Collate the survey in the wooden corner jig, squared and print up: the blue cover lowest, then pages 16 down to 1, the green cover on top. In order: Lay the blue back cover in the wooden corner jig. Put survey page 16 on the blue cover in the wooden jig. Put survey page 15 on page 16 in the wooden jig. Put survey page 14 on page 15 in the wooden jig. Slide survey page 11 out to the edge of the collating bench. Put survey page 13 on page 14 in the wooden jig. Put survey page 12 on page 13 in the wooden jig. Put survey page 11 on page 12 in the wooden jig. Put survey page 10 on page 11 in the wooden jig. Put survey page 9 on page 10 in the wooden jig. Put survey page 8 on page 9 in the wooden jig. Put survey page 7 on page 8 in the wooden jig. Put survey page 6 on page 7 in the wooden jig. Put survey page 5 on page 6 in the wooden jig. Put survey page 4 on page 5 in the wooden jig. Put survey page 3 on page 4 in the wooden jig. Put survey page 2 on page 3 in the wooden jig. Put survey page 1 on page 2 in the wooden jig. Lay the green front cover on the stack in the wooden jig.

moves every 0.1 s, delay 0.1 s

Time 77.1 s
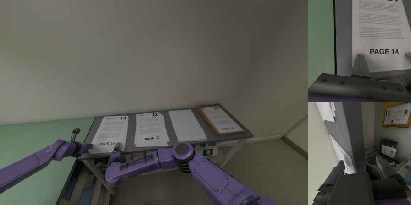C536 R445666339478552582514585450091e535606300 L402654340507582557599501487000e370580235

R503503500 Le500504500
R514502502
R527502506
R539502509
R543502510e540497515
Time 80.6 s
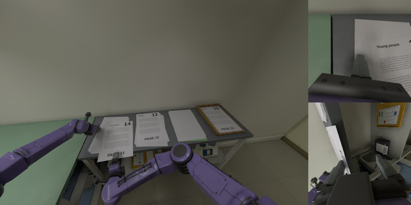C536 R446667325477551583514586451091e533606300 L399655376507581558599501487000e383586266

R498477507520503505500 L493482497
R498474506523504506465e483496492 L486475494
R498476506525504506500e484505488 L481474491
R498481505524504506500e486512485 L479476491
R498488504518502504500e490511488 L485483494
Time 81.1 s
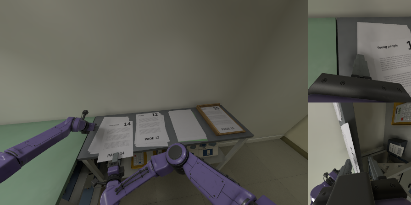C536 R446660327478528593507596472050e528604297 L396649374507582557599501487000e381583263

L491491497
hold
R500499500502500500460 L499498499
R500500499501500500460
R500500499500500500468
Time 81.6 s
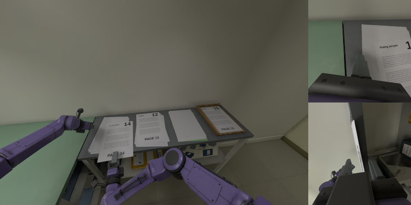C536 R445657327479513597503599488033e526607294 L392645373507582557599500487000e379581260

hold
hold
hold
R501478503501500500500e508496508
R501456507e510486515
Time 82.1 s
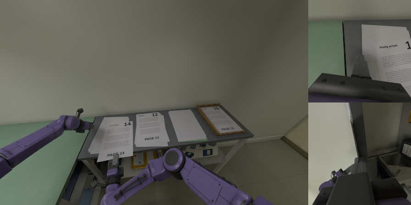C536 R445657327479513597503599488002e526607294 L392645373507582557599500487000e379581260

R501438513502501501500e514474521
R502431519e514466522
R502430523e515464521
R503429525e515464519
R504430526501501500500e517465517
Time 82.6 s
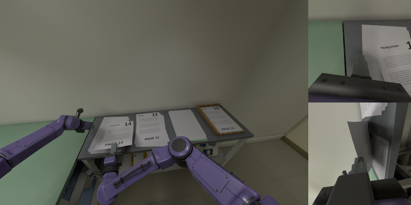C536 R446634333480511597502599489002e531598301 L392645373507582557599500487000e379581260

R505429526
R507430526501501500500
R509430525501501500500
R515432525
R521435525502501500500
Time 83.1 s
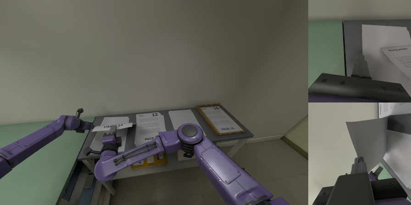C536 R448607343481511598502599490002e538584307 L392645373507582557599500487000e379581260

R534444525
R546454524502500501500
R558465523502500501500
R565474522502499501500e569491505
R569483520e572498500
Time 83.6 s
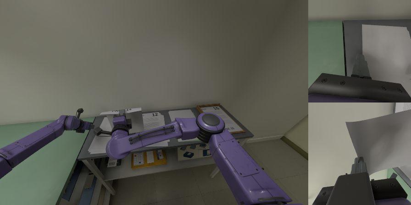C536 R464588353481508598502600492002e554574312 L392645373507582557599500487000e380581260

R570489519502499500500e575503494
R571493518502499500500e578506488
R572495518503498500500e576510481
R572496518503498501500
R572497517503498501500
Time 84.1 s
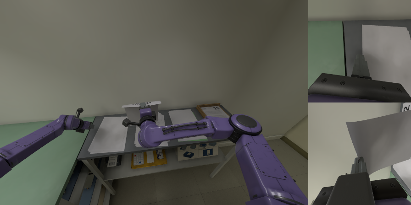C536 R491583360478506597502600494002e583574309 L392645373507582557599500487000e379581260

R572498517503498501500
R572498517503498501500
R572499517503498501500
R572500517503498501500e557506446
R572501517503497501500e550507443
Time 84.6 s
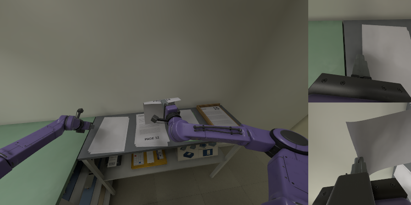C536 R518582367476502597500600499002e611577294 L392645373507582557599500487000e379581260

R571501517504497501500
R571500517504497501500
R571501517505497501500
R571501518504498501500
R572502519504499501500
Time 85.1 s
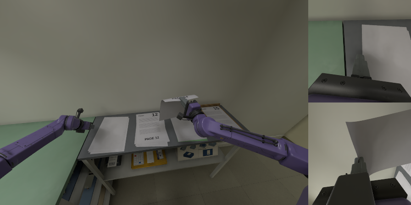C536 R546583374472496596499600504002e628579273 L392645373507582557599500487000e379581260

R571502520504499501500
R571502522504500501500
R571502523
R571503524503502501500
R571503526503503501500
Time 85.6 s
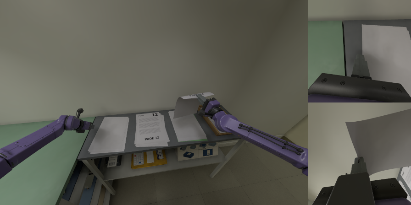C536 R574583382471490595497600509002e633578259 L392645373507582557599500487000e379581260

R570502527503504501500
R570502529503505501500
R569502531502506501500
R569502532502506501500
R568501532502507500500
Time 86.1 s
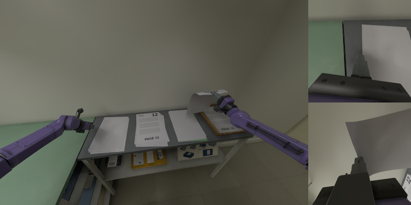C536 R601584393477486596497599513002e633578259 L392645373507582557599501487000e379581260

R568501533502507500500
R568500533502506501500
R568501533502505501500e484506534
R567503531502504501500
R558515519499502500500
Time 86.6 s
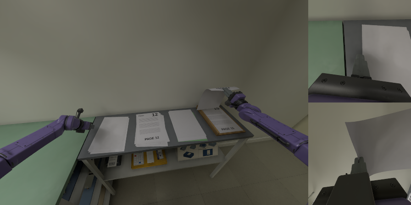C536 R627584406484483597498599516002e630579268 L392645373507582557599501487000e379581260

R547527504496500500500
R532537481494499499500
R521541462493498499500
R513543448493498499500
R510544442493498499500
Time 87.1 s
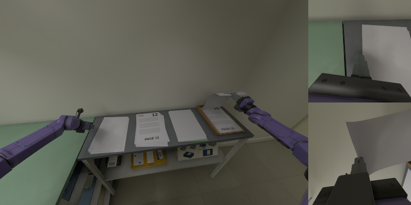C536 R643596403485489598499599511002e628580272 L392645373507582557599501487000e379581260

R507547442493498499500
R506550445493499499500
R505555450493499499500
R505559453493499499500
R504562458494499499500
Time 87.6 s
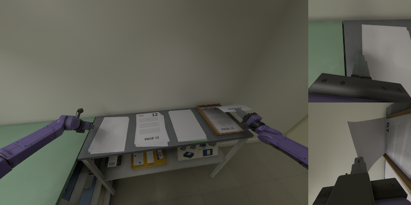C536 R646615382483499599500600501002e634580255 L392645373507582557599500487000e379581260

R504565461494499499500
R504567466495499499500
R504566470496500499500
R504557476497500499500
R503543483
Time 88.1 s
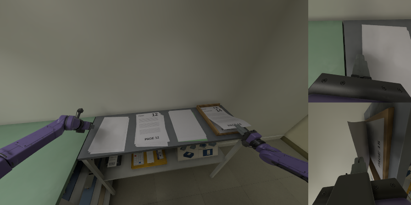C536 R648640368482506598501600494002e634582254 L392645373507582557599501487000e379581260

R502526490
hold
R500505497
hold
hold
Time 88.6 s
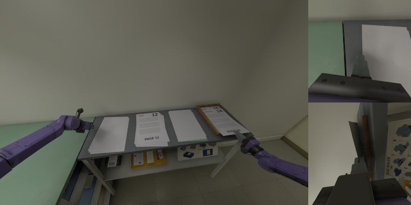C536 R648649364482507598502600493002e633584258 L392645373507582557599501487000e379581260

hold
R497500508
R495500516
R493500523
R492500524
R492500521
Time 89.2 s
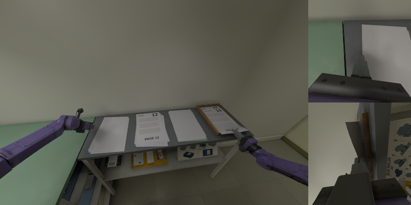C536 R647649368482507598502600493002e632585261 L392645373507582557599501487000e379581260

R492500516
R494500511
R496500508
R498500505
R500500503500500500511
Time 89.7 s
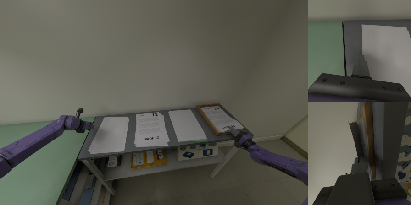C536 R645649374482507598502600493002e630586265 L392645373507582557599501487000e379581260

hold
hold
hold
R501500499
R501500496
R501500492
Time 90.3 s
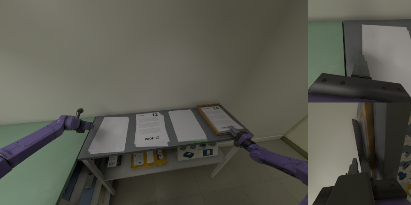C536 R645649375482507598502600493013e630587266 L392645373507582557599501487000e379581260

R502499488
R502499486
R502500486
R502500486
R502500481
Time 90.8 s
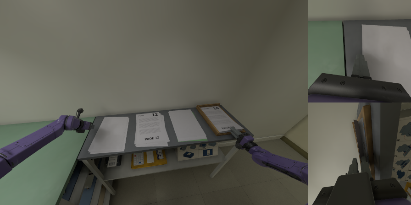C536 R645649371482507598502600493013e631585263 L392645373507582557599501487000e379581260

R503500477
R502500480
R501499488
hold
hold
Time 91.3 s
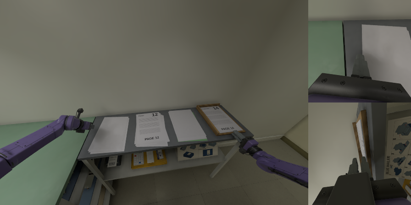C536 R646649364483507598502600493013e633584258 L392645373507582557599501487000e379581260

hold
hold
R495498480497501498500 L522497496502502499500
R487496462493502496508e509482455 L545496493504504499500e497499497
R475495451489503493500e509475438 L564494490505506499500e497500496
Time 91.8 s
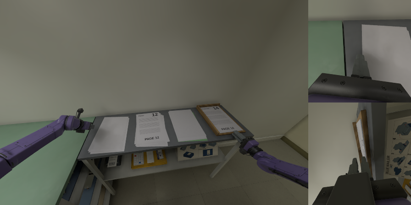C536 R646649362483508598502600493013e634583256 L393645372507582557599500487000e379581260

R463495451486503491514 L572493488506507499500
R450498459486503493500 L574492488507507499500
R441502469488503497515 L574493489507507498500
R434509478490503502500 L575495490506507498500
R433517485492503506515 L576495490506508498500
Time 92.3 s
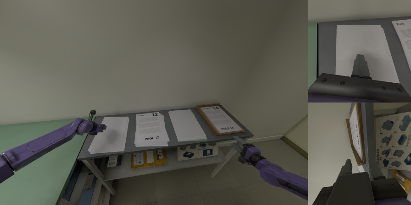C536 R632648346490524596509597477050e635575234 L419642369513577563598501479000e379581260

R434525489490501505500 L576495489506508498500
R437532494487499503517 L576496489506508498500
R441533506486497501500 L576497490506507498500e516511520
R446532520486497499509 L576498491506507497500e519514522
R455525538490497499500 L576499491506507497500e522514524
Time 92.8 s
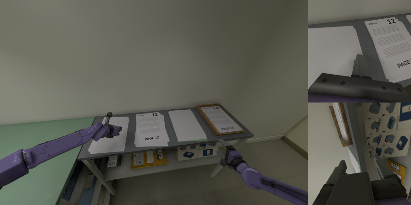C536 R608657343490537592504593463082e636577237 L448640365521571567595501469000e383582266

R464518549493498499500 L576500492507508497500
R474511547 L576500492507508497500
R481505538 L576500492507508497500
R489502523 L576501492506507497500
L576502492506507497500
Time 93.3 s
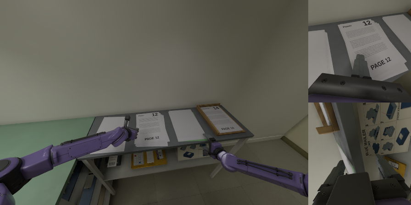C536 R594664358488546588506589455091e633583257 L478640361531565570592500460000e393587276

L576503493506507497500
L576504494506508497500
R500500501 L576505494506508496500
L576506494506508496500e551523516
L575507494506507496500
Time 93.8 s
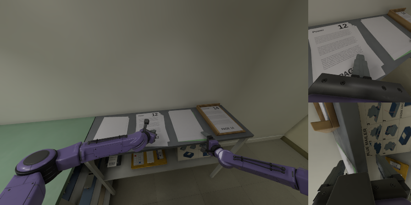C536 R592664361488546588506589455091e632583260 L507642359540558571587500451000e410593286

L575508495506507496500
L575510496506507496500
L572512497506507496500
L556516498504506497500
L537517500503504498500
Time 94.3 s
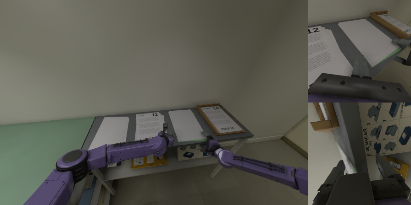C536 R592665361488546588506589455091e632583260 L536645357550550571582500443000e432602290

L518514501
hold
hold
hold
hold
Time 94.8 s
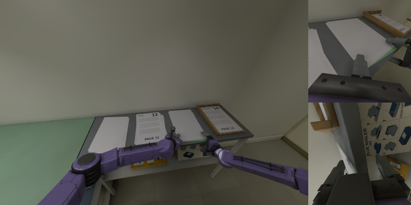C536 R593665361488546588506589455091e632583260 L546650357553547570580500440000e441606289

L500500500
L500501500
R500504500 L500505500
R500508500 L500510500
R500510499 L500515500
R500510499 L500517500
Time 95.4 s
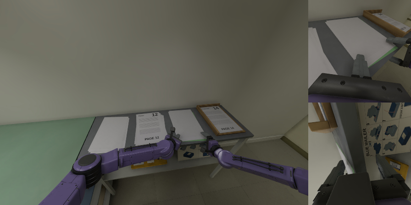C536 R593666361488546588506589455091e632584260 L546652357553547570580500440000e441607288

L500514500
R500503500
R505503501
R510503503
R515502504
